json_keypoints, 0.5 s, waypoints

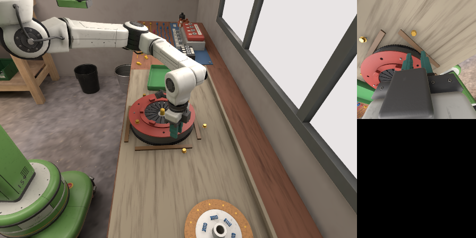R 775 -31 137, 1 0 -100, -49 -87 0, 24. Base. Camera 750 -564 696, 4 73 -68, 100 0 6
{"arm": {"points": [773.9, -30.8, 257.2, 785.5, -11.8, 137.3, 763.8, -50.1, 137.2]}, "base": [0.0, 0.0, 0.000]}

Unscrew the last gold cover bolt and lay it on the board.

{"arm": {"points": [689.5, 14.1, 256.7, 711.8, 14.3, 136.7, 667.8, 14.3, 136.6]}, "base": [0.2, -0.1, 0.000]}
